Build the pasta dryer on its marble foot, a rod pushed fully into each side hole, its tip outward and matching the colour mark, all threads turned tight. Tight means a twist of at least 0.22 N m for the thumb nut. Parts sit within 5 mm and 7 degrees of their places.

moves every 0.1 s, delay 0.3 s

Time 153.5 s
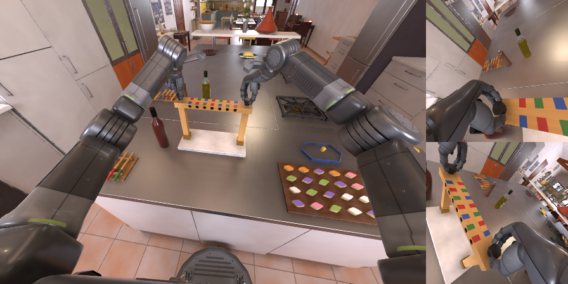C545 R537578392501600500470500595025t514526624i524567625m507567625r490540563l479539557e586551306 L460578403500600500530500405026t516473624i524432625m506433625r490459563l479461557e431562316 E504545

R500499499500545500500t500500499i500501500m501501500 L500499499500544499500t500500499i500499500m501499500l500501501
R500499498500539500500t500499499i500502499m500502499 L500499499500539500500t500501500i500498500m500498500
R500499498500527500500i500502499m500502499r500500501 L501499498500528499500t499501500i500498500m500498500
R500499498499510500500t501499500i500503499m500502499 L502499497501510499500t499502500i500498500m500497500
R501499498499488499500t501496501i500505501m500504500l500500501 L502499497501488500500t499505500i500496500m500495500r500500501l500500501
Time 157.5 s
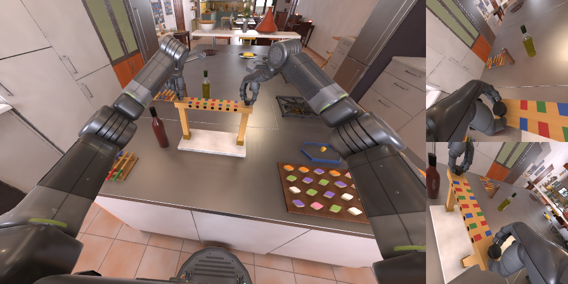C545 R537578392501600500447501585033t515523625i524571626m507571625r490540566l479539559e583556307 L460578404501600500553500415033t515477625i524430626m506428625r490460566l478461559e436558317 E504545

R499499498500530499500t502529490i498487496m499486495r500500497l500500497 L498500498499530501500t501491498i499505499m500502499r500500499e466514498
R499498498500544499500m499487495r500500497l501500497 L498500497500544500500t502478494i499510497m500506497r500500497l501500498
R498498498500550500500i498487496m500486494r500500497l501501498 L498500497500551499500t502472491i498514496m500508496
R499499498501554501500t503526492m500486495r500500497l501501498 L499499498500554499500m500509496r500500497l501500497
R499499499501555500500t503524492i499489496m500487495r500500497l500500498 L500499499500555500500t501476493i498515496r500500497
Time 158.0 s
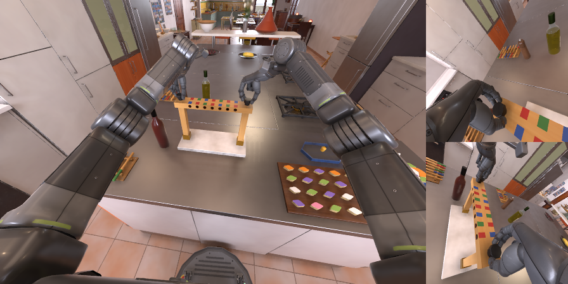C545 R537578392500600500435500576026t514526624i523566625m506567625r490540564l479540558e581555307 L460578403500600500565500424029t515477625i524433626m506433625r490460566l478461559e440555317 E504545

R499499499500557500500t503521493i499490497m499489496l500500498 L500499499500557500500t501478493i498514496m500508497l500500498e484500496
R499498499500552500500t501510497i499495499m500495498r500500499l500500499 L500499499500553499500t500489498i499507499m500504499r500500499l500500499e492489499
R500498499500546500500t500499500i499500500m500499500r500500502l500500501 L500499499500546499500t501500500i499500500m500500501r500500502l500500501
R500499499500540500500i500501500m500501500r500500502 L500499499500540499500t500501500i500499500m500499500r500500502
R501499498500532500500t500499500i500502500m500502500 L501499498500532499500t500501500i500498500m500498500
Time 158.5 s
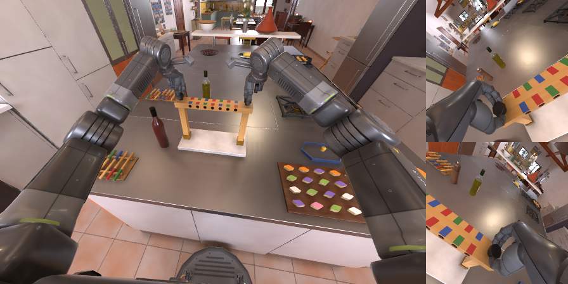C545 R537578392500600500521500598026t514526624i524566625m507567625r490540560l479540554e579554308 L460578403499600500479499402026t515474624i524433626m506433624r490460561l479460556e424561315 E504545

R501499498500515500500t501499500i500503500m500502500 L501499497501515499500t499502499i500498499m500498499
R501499498500495500500t501497500i500504500m500503500e504498500 L501499497501495500500t499503500i500497500m500497500
R501499498500473500500t501495500i500505500m500505500r500500502l500500502e528504496 L501499497500473501500t499505500i500494500m500495500r500500501l500500501e489520497
R501499497500458500500t501496500m500504500 L502499498499458500500t499503500i500496500r500500502l500500502
R502499497499449500500r500501503 L502498498500449500500e500520498
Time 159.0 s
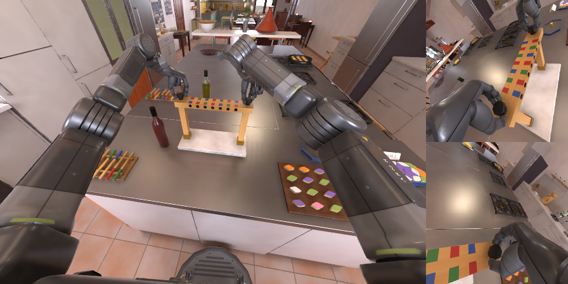C545 R537577392501600500573499568031t514523624i523568625m507570625r490540562l479540555e563549311 L460578403501600500427500432031t516476624i524430626m506431625r491460563l479460557e428553316 E504545

R502500498499443500500i500501500r500500502l500500502 L502498499500444500500r500500502
R502499499500442501500 L502498499500442500500l500500501
R501499499500443501500t500501500m500499500r500500501l501499502e518504493 L501498499500443500500i500502500
R501498499500446501500t500505500i500495500m500495500 L501498499500447501500t500495501i500506500m500505501
R500498500501449501500i500491500 L500498499500450501500m500509501
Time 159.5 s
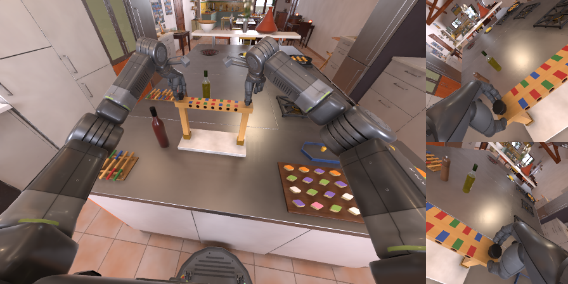C545 R537577392501600499502501600040t515519624i523574625m507575625r490540565l478540558e583555307 L460578403501600499498499400040t515480624i524425626m506426625r491460565l479460559e427562316 E504545

R499499499501454501500t500504500i500496500m500495500 L500499498500454501500t500495500i499506500m500505500
R498499498501471501500t500504500i500496500m500494500 L499499497500470501500t500494500i499505500m500505500
R499498498500488500500i500498500m500497499 Lt501489497i499505498m500504498r499500499l500500499
Rt501516496i499492498m499493497r500501498l500500498 L499499497500497500500t503479494i499510497m500509496r500500497l500500497
Rt502528490i498487496m499487494r500500497 Lt504476492i499511496m500510495r500500497l501500497
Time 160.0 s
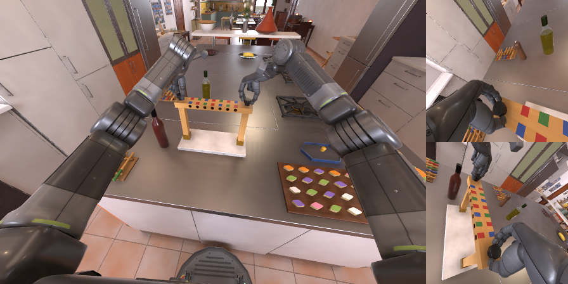C545 R537578392500600500429500571031t515523624i523568625m507570625r491540566l479539559e580554308 L460578403501600500571500430030t515476625i524431626m506433626r491460566l479461559e443555318 E504545

R499499498501500500500t502529489i498486495m499486494l501500497 L499498498500500500500t503479493i499511497m500509496r500500497
Rt501522493i499488497m500488496r499500497 Lt503479494i498512497m499510497r500500497l501499498
Rt501518495i499490497m500489496l501500497 Lm499511496r500500497l500500498
Rt500517496i499491498m500490497r500500497 Lt503478494r500500497l500500498
Rt500516496m500491497l500500498 Lt503479494m500510497r500500497l500500498
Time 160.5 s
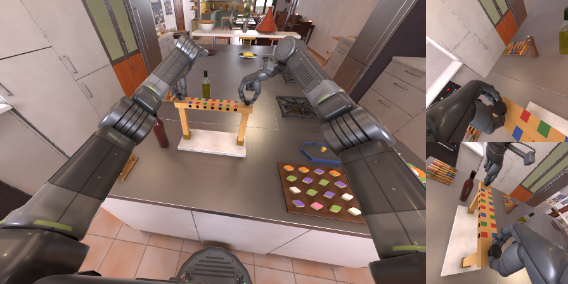C545 R537578392500600500422500563025t516527624i523566625m506568625r491540563l479539557e578553308 L460579403500600500579500438026t514473624i524432625m507433625r490460563l479461556e448553318 E504545

Rt500515496i499492498r500501497l500500498 Lt503480494i498511497m500509497l500499498
Rt500514496i499493498m500492497 L500498498t503481495i499510498m500508497r500499498l500499498
Rt500513497m500493498r500501498l500501498 Lt503482495
Ri499494499r500501498 Lt503483495m500507497l500499499
Rl500501499 Lt503484496i498509498r499499499l500499499
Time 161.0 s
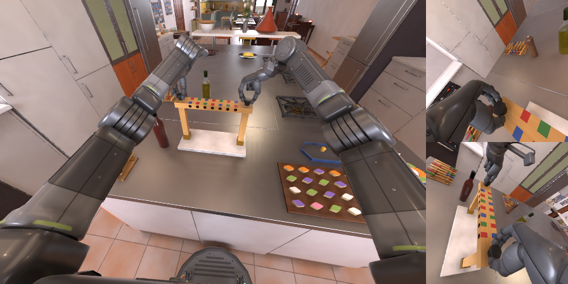C545 R537578392500600501422500563026t516526624i523565625m506567625r490540559l479539554e579554308 L460578403500600500578500438026t514474624i524432625m506434625r490460558l479460553e448553318 E504545

Rr499501499l500501499 Lt503485496
Li498508498m500506498r500499499
R500499498500509500500t499513497m500494498r499501499l500501499 L500498498500510500500t502486497r500498499
R500499498500527500500t499512497i500495498r500501499 L500498498500527500500
R500499498500541500500t500512497l500501500e513513496 L499498498500540499500
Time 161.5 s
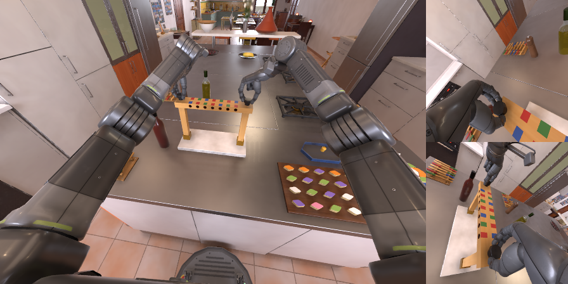C545 R537578392500600501422500563026t516525624i523565625m506567625r490542556l478541551e579553308 L460578403500600500578500438026t515474624i524432626m506434625r490459557l478458551e448553318 E504545

R500499498500549500500t502511498 L498498498500549499500e457518496
R500499499499553500500t503514497i499494499m500492497 L498498498500554500500
R500499499500556500500t503517495i498493498m499491496 L499498498500556500500
R499500499500557501500t503519495i498492498m499490497 L500498499500556499500t499487497m500504499
R500499499501553500500t502511498i499496499m500495499 L500498499500553499500t500493498i500504499m500502499e491492498
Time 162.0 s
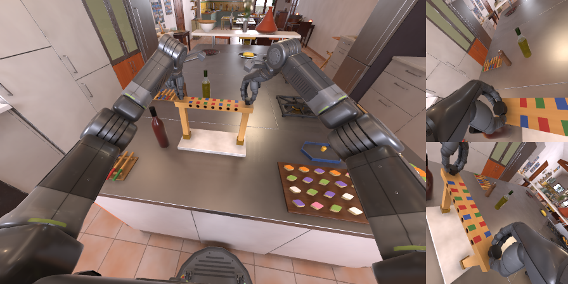C545 R537577392501600500469500595026t513525624i524565625m507568626r490543556l478542551e584557307 L460578403500600500531500405026t516475625i523432626m506434625r490457556l478458551e433560317 E504545

R501499499500547500500t500501500i501500500m501500500 L501498498501547499500t500499500i500501500m500501500
R501499498500541500500t500499500i501501500m501501500 L500498498501541499500t500501500i500499500m500499500
R501499498500535500500t500498500i500502500m500502500 L501498498500535500500t500501500i500499500m500498500
Rt501498500i500502500m500502500 Lt500502500i500498500m500497500
R501500498500499500500t501498500i500503500m500503500 L502499498500500500500t500503500i500497500m500497500e500497499
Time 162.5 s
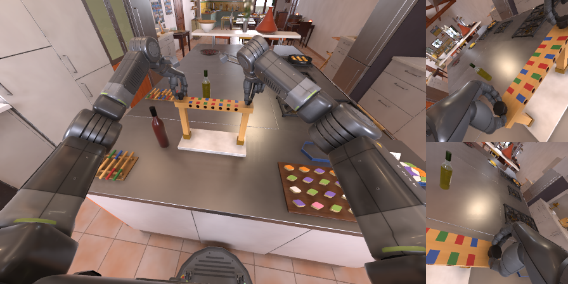C545 R538577392500600500555500583028t513524624i524565625m507569626r490543556l478542551e572553310 L460578403500600500445500416028t517476625i524431626m506434625r490457556l478458551e425560315 E504545

R502500498499477500500t501496500i500506500m500505500r500499502l500499501 L501499497500477500500t500505500i500495500m500494500r500501502l500501501e483514496
R501499498499461500500i500506500r500498506l501498505 L501499497500461501500t499504500r500502506l500500503
R501498498500451500500m500502500r500500505l501499504 L501498498500451501500t499502500r500501505l500501504
R501500498500445501500r500499503l501498504 L502500498500446500500r500501503l501502506
R502499498500444501500i499501500r500500502l501498503 L502499499501444499500i500501500r500502503
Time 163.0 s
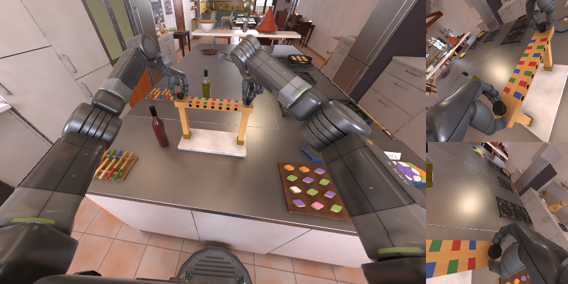C545 R537578392501600499552500586038t514520624i524572625m507574626r490541558l478541552e571553310 L460578403500600500448500414039t516481625i524426626m506427625r490458558l478459552e424558315 E504545

R502499499500444501500r500500502l501498503e520504493 L502498499501444500500r500502503
R501498499501445501500t501505500i500496500m499494499r500499505l500500503 L501498499500445500500t499494500i500506500m500505500r500500504l500500502
R500498499501449501500r500499504 L500498499500448500500i500507500
R499498499500451501500t500505500i500495500m500494500 L500499499500451500500t500494500i500507500m500505500
R499498499500465501500t500504500i500495500m500495500 L500499498499465501500t500494500i500505500m500505500
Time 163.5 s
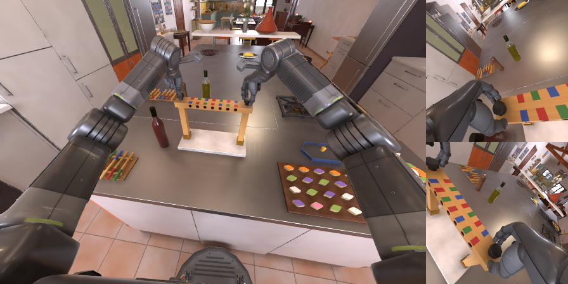C545 R537578392501600499469501595040t514519624i523574625m507575626r490541563l479538558e583557307 L460578403500600500531500405040t515481625i524426626m506426625r490461564l479461558e427560316 E504545

R499498498501485501500t500504500i500495500 L499499497499486501500t501491498i499505499m500503499
R499499498501511500500t500507498i499497499m500497498r500500499 L498499497500511500500t502482495i499509497m500507497r500500497l501500498
R499499498500534499500t501520494i499492497m500492496r500500497l501501498 L498499497500533500500t503479493i499510496m500509496e461517499
R499499498500547499500t503529490i498488496m500487495 L498499497500547500500t502483495i499509497m500508497r500500497l501500497
R499498498500552500500i498487496m499486495r500500497l501500497 L499499497500553500500t500485495m500507497r500500497
